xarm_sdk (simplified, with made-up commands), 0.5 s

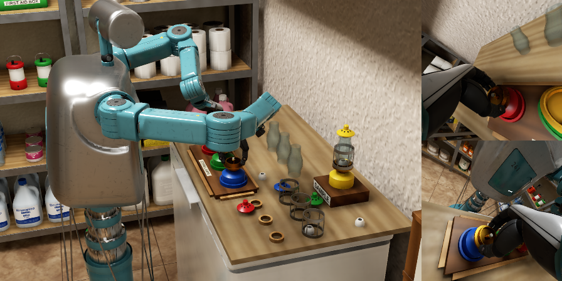R 426 -158 116, 0 0 -100, -83 56 0, 47, tips 15 15 124, 21 78 126, 4 77 125. L 430 83 116, 1 0 -100, -73 -68 -1, 48, tips 15 -14 125, 21 -77 126, 4 -77 125. Base. Camera -38 -1675 957, 22 87 -44, 97 -26 -2
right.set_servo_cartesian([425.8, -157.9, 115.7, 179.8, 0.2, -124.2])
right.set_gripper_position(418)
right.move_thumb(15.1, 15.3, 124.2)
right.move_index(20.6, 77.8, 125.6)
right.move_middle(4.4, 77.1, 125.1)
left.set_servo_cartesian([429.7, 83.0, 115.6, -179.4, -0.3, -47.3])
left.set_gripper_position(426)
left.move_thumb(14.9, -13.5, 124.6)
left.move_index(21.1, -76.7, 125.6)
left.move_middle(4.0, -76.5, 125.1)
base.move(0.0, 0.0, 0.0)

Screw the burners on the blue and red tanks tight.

right.set_servo_cartesian([426.0, -157.8, 97.6, 180.5, -0.1, -163.3])
right.set_gripper_position(398)
right.move_thumb(15.1, 14.3, 124.2)
right.move_index(20.6, 70.5, 125.6)
right.move_middle(4.5, 77.1, 125.2)
left.set_servo_cartesian([428.5, 81.5, 95.2, -180.4, 0.0, -84.0])
left.set_gripper_position(295)
left.move_thumb(14.9, -11.9, 124.6)
left.move_index(21.0, -67.9, 125.6)
left.move_middle(4.0, -72.5, 124.9)
base.move(0.1, 0.1, 0.0)
